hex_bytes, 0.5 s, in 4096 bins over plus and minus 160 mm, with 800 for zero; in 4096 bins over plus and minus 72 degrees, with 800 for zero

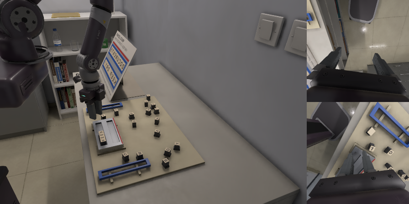R -227 488 719, 0 100 -1, 43 1 90, 28. L -555 350 865, 0 100 0, -100 0 -9, 94. Base. Camera 1381, 1 51 86, 100 -2 0

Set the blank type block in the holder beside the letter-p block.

A75A5D879803805436B377FF804800800800800000800800800
